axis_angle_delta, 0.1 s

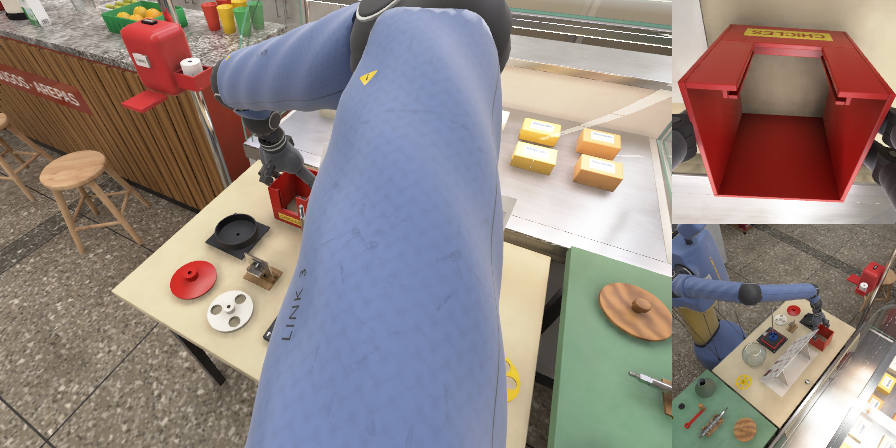R 970 37 109, 28 -7 -96, 25 97 0, 114, tips 0 -69 177, 15 67 178, -15 68 178. Base. Camera 328 -245 709, 65 18 -74, 24 -97 -2

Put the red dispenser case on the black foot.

position: 0.0 0.1 0.1; gripper: 9.9; thumb: 0.0 3.3 -0.1; index: 0.0 -2.7 0.0; middle: 0.0 -2.6 0.0
base: 0.0 0.0 0.0
